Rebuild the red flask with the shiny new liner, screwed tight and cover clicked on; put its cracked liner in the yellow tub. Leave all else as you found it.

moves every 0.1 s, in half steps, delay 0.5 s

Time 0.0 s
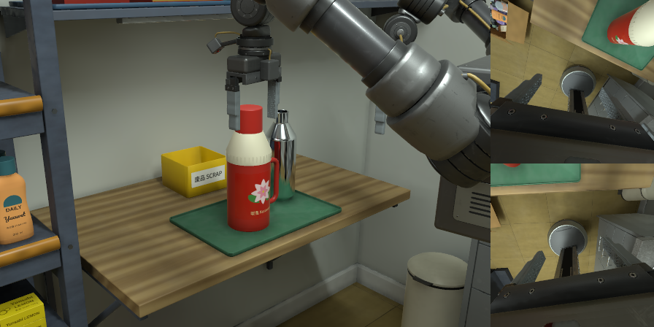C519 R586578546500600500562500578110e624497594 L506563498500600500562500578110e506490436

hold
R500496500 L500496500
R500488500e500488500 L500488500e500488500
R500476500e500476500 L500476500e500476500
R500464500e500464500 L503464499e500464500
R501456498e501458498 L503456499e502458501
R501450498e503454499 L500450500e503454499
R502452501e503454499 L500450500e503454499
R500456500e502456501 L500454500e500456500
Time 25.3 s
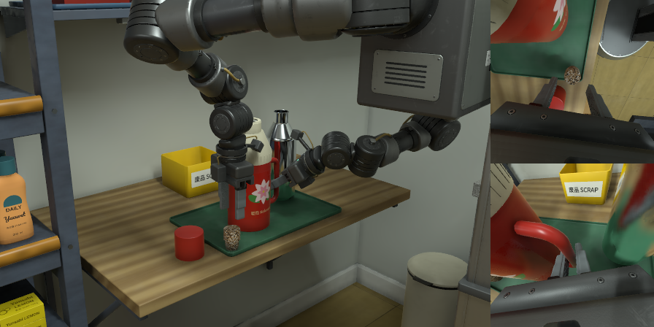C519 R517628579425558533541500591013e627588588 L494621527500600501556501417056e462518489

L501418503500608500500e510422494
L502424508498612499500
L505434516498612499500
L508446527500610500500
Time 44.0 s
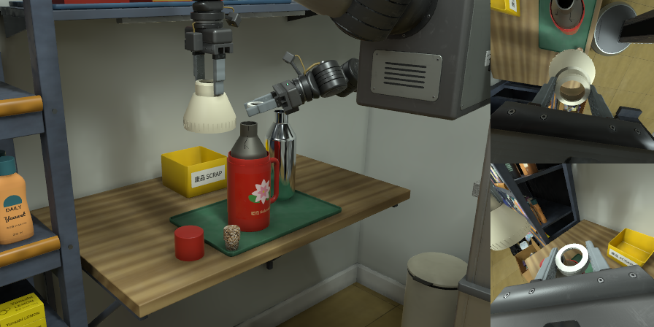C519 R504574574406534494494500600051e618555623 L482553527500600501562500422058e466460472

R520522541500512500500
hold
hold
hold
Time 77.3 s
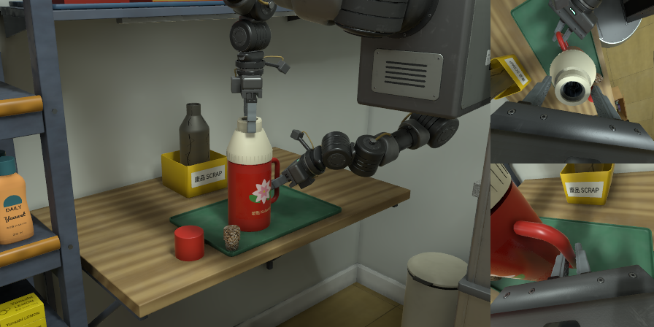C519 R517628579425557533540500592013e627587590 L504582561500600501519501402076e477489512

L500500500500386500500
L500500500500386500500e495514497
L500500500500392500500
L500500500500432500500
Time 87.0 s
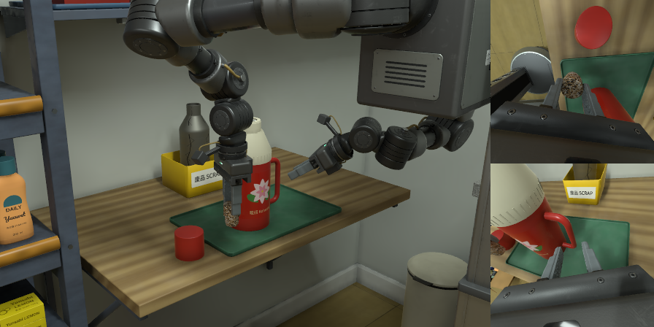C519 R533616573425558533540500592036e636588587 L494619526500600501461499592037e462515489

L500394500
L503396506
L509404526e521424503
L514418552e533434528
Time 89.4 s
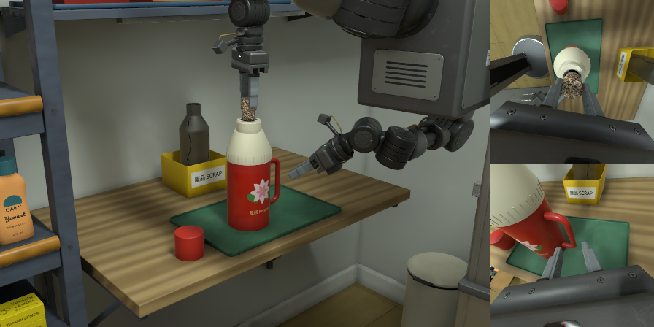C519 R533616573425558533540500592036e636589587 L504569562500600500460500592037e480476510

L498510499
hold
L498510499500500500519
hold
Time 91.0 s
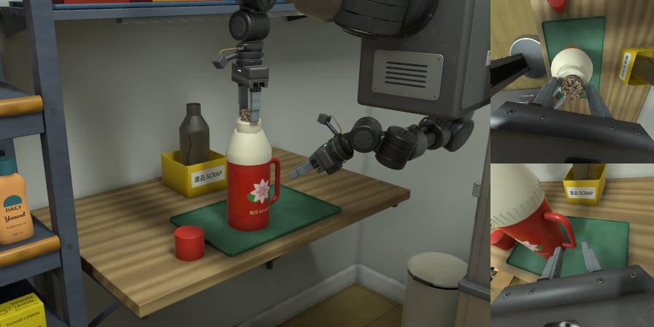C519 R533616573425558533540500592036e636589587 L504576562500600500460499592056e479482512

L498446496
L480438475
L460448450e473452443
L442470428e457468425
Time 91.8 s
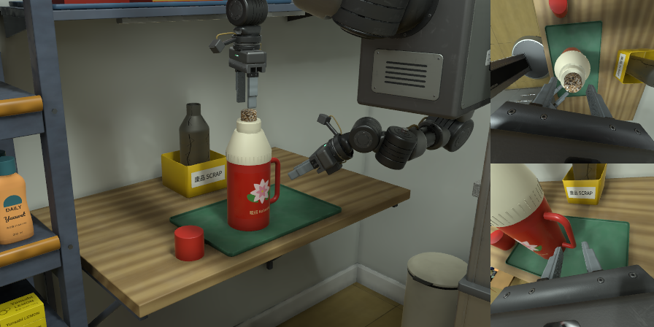C519 R533616573425558533540500592036e636589587 L501566559500600501460499592056e478475508

L433510416498502499500
L440534424
L448564438499500502530
L468592463e478558478
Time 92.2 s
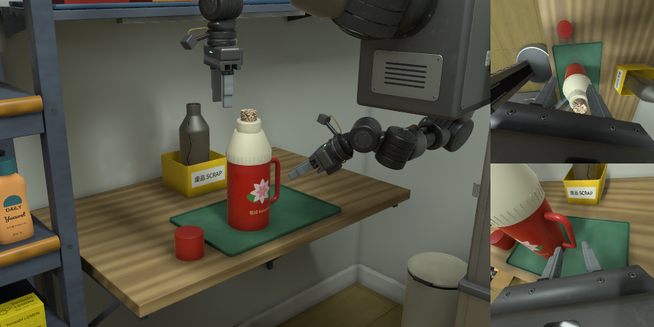C519 R532616573425558533540500592036e636589587 L486564541500600501460499592056e468471490

L486608485e486564508
L497614498
L501614503500500500500
L502614501
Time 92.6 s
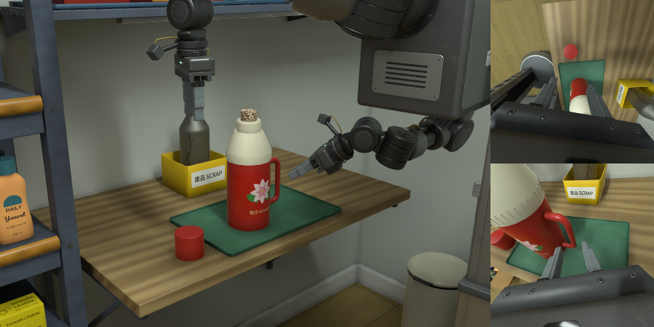C519 R533616572425558533540500592036e636589587 L473569524500600501461500592056e459474471

L501614498
L498612499
L500612500
L502598501
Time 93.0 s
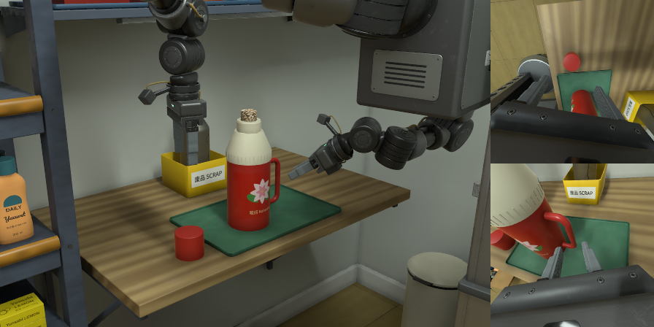C519 R533616573425558533540500592036e636589587 L469591521500600500461500592086e456488470

L502578501
L500544500
hold
L500500500
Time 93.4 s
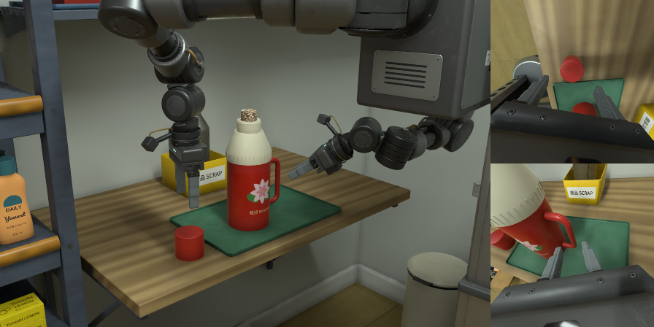C519 R533616572425558533540500592036e636589587 L469616521500600500461500592086e456505475

hold
L500504500
L500528500e506514510
L500554500
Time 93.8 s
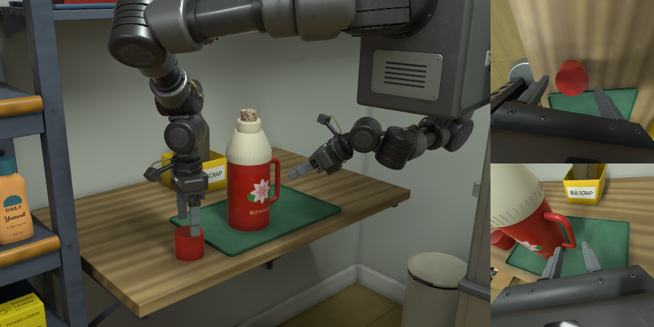C519 R533616573425558533540500592036e636589587 L469630521500600500461500592086e458518477

L500562500
L500556500
L500536500
L502512501
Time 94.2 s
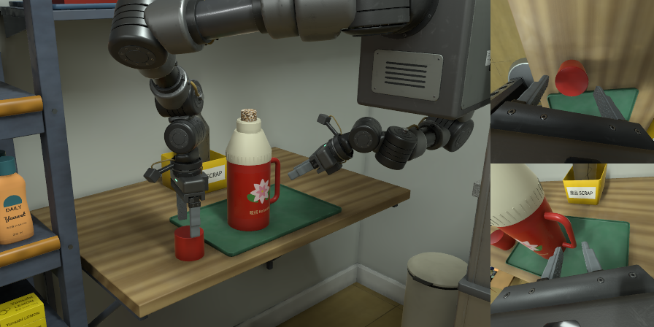C519 R533616573425558533540500592036e636589587 L469630521500600500461500592086e458518477

hold
L502498501500500500468
hold
hold
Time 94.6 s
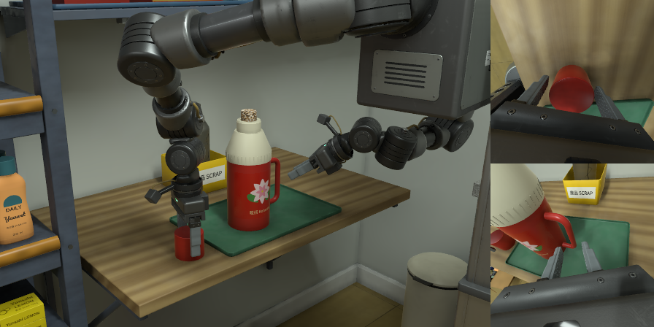C519 R533616573425558533540500592036e636589587 L469643521500600500461500592086e460526480

hold
hold
hold
L500494500
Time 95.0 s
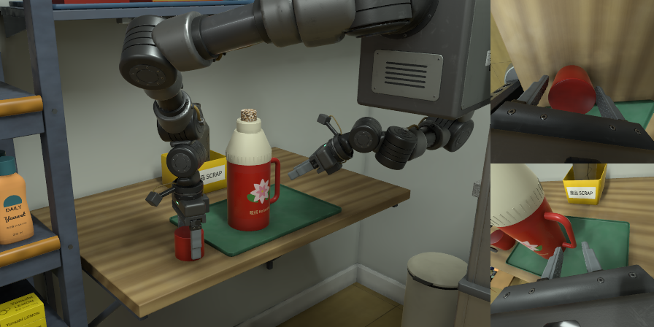C519 R533616573425558533540500592036e636589587 L470643521500600500461500592085e461527481

L500470500
L498442499
L500412500
L501392498
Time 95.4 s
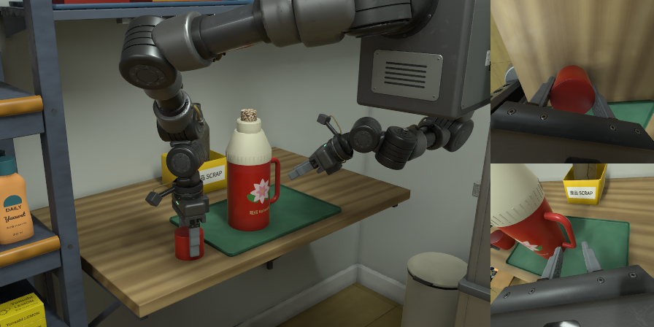C519 R533616573425558533540500592036e636589587 L470643521500600500461500592062e461527481

L501382498
L501382498
L500382500
L500384500e499414486
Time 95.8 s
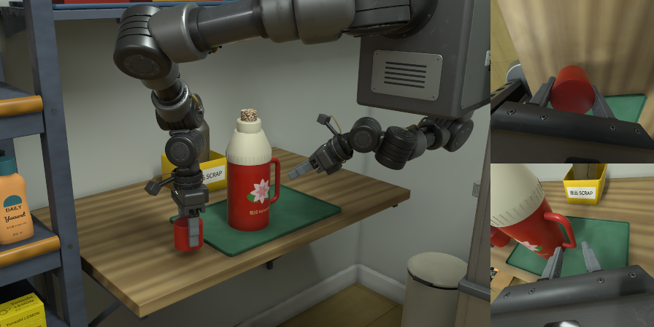C519 R533616573425558533540500592036e636589587 L469635521500600500461500592062e459523479

L502384501
L502384501
L502384501
L504386505
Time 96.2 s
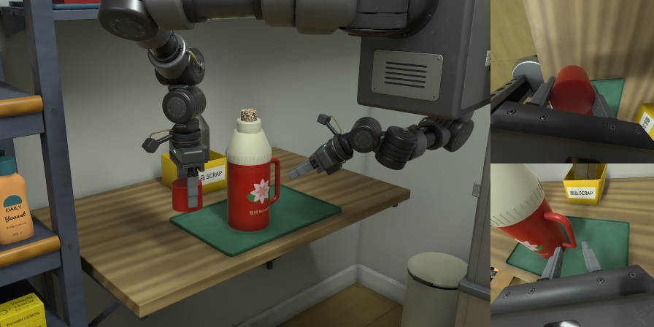C519 R533616573425558533540500592036e636589587 L470610521500600501461499592062e456506474

L521398524
L539412545
L557444569e534456570
L569474585e538476591
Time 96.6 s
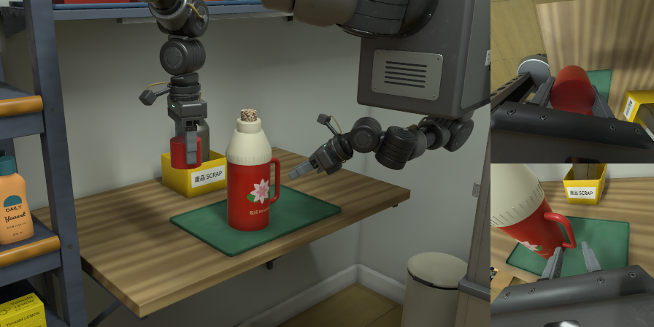C519 R533616573425558533540500592036e636588587 L470586521500600500461499592062e456488470

L575494591e542492600
L575500591
L576500589
L573500585
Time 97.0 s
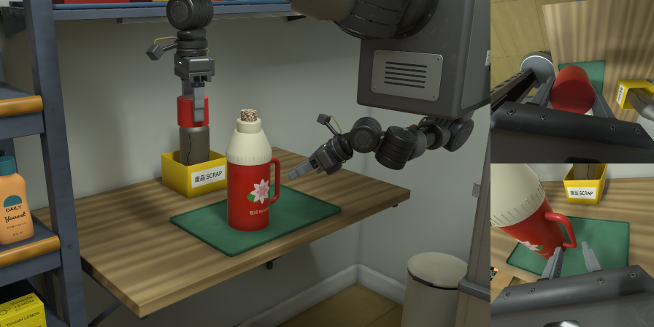C519 R532616572425558533540499592036e636588587 L475565527500600500461500592062e459474471

L567500577
L554500563
L531500538
hold
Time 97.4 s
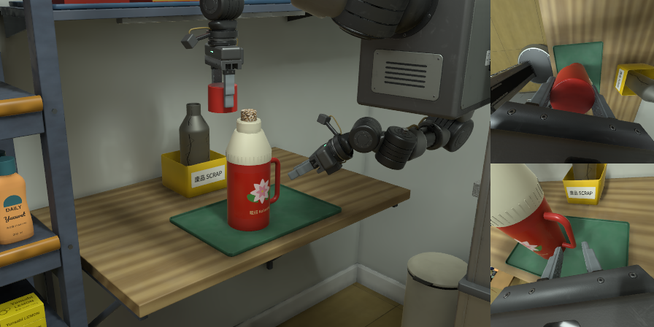C519 R533616573425558533540500592036e636589587 L491564546500600499461500592062e468471491

hold
hold
hold
hold
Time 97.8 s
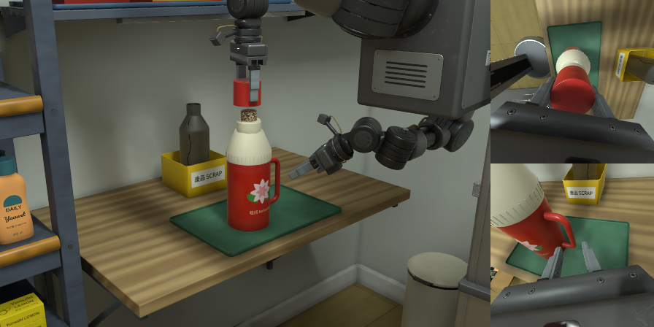C519 R533616573425558533540500592036e636589587 L504564561500600500461500592062e479472508

hold
hold
L500500500
hold
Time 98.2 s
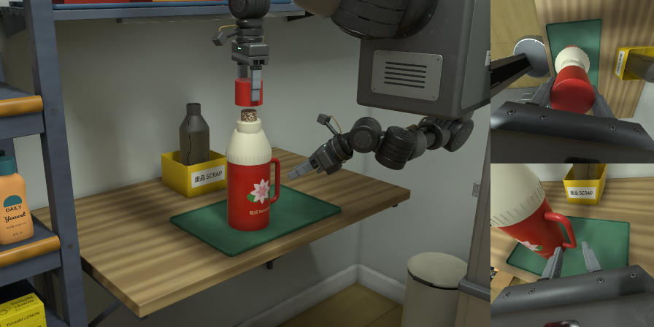C519 R532616572425558533540500592036e636589587 L504564562500600500461500592062e480473509

hold
hold
L500522500
L499546497
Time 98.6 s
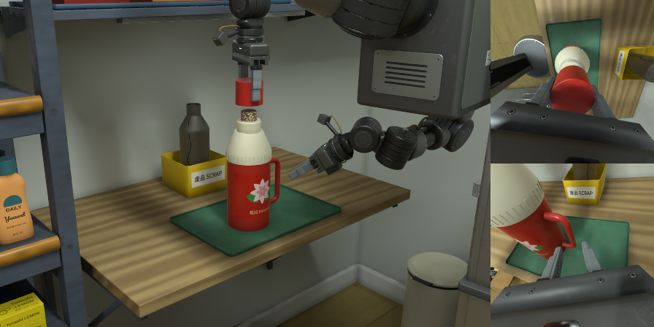C519 R533616573425558533540500592036e636589587 L504564562500600500461500592062e480473509

L498558499
L500556500
L500546500
L502534501
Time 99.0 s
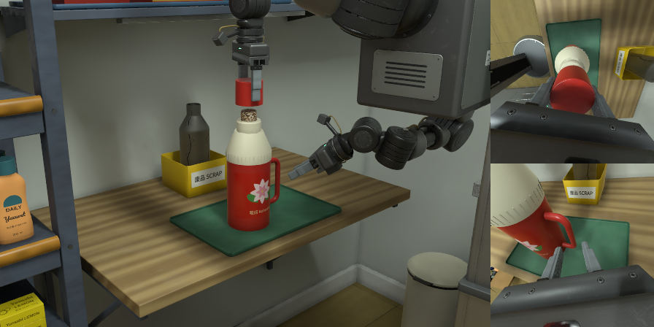C519 R533616573425558533540500592036e636589587 L504564562500600500461500592062e480473509

L503526499
L500524500
L498524499
L500532500
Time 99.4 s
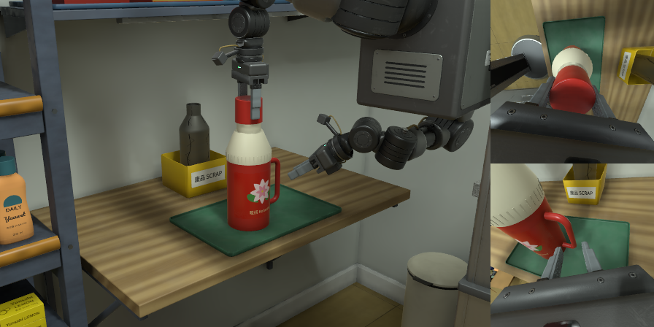C519 R533616573425558533540500592036e636589587 L504576562500600500461500592064e479480511

L500534500
hold
hold
hold
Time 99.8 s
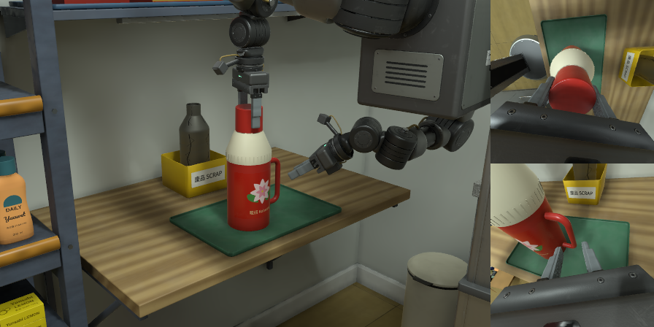C519 R533616572425558533540500592036e636589587 L504580562500600500461500592065e479484513

L500518500
L500504500
L500496500
L500490500
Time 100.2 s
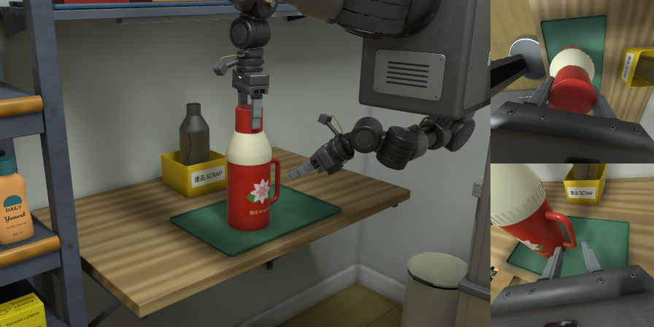C519 R533616572425557533540500592036e636588587 L504580562499600500461500592066e479485513

L501488498
hold
hold
hold
hold
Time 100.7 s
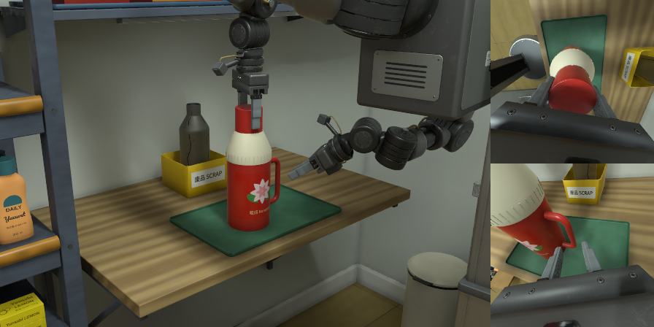C519 R533616573425558533540500592036e636589587 L504580562500600500461500592066e479485513

L500502500
L502508501500500500520
L503506499
L501502498
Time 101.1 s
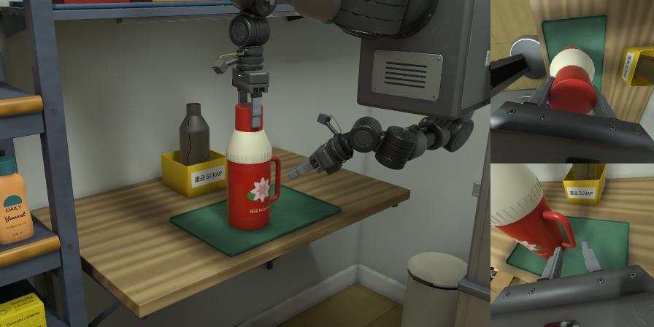C519 R533616573425558533540500592036e636589587 L504579562500600500461500592066e479484512

hold
L500498500
L500478500
L499454497
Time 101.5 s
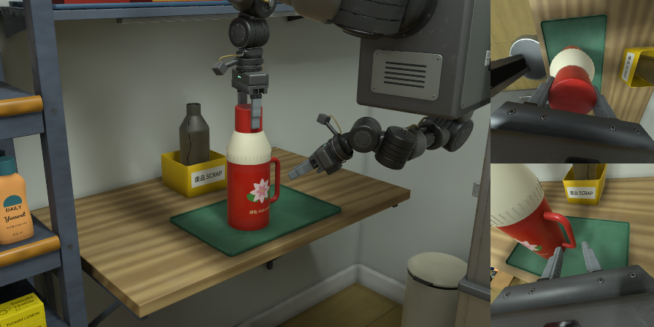C519 R533616573425558533540500592036e636589587 L504580562500600500461500592067e479485513

L496432491
L491422479e495436468
L475434456e479444449
L462456433
